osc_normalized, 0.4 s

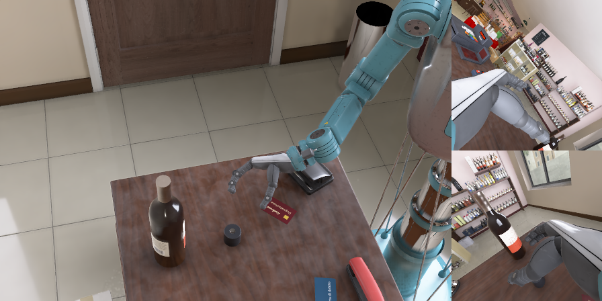R 396 -504 1089, 86 -18 -47, -24 -97 -9, 76, tips 15 1 125, 21 93 125, 4 93 125. L 471 116 1359, 2 -100 6, -100 -1 6, 96, tips 15 12 123, 21 -106 124, 4 -106 125. Camera 1190 -304 2272, -60 -20 -78, -35 94 3

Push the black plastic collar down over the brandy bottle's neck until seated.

[-0.124, -0.031, -0.497, -0.059, 0.177, -0.024, -0.60, 0.000, 0.000, 0.000, 0.000, 0.000, 0.000, 0.000, 0.000, 0.000, 0.000, 0.000, 0.000, 0.000, 0.000, 0.000, -1.00, 0.000, 0.000, 0.000, 0.000, 0.000, 0.000, 0.000, 0.000, 0.000]
